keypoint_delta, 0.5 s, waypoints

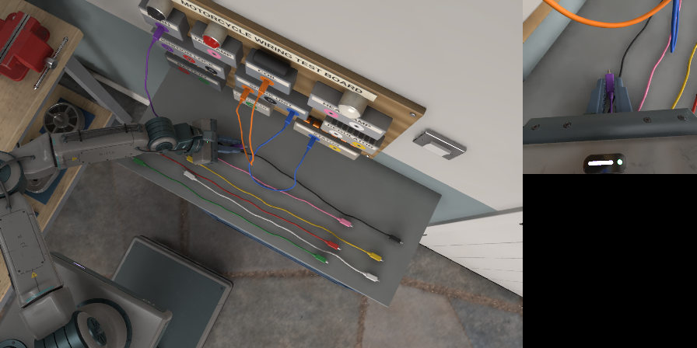R -66 1314 282, 76 65 3, 3 0 -100, 11. Base. Camera 1335, 0 99 16, 100 0 0

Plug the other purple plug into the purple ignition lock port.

R476455458496500505499500528 B500500500
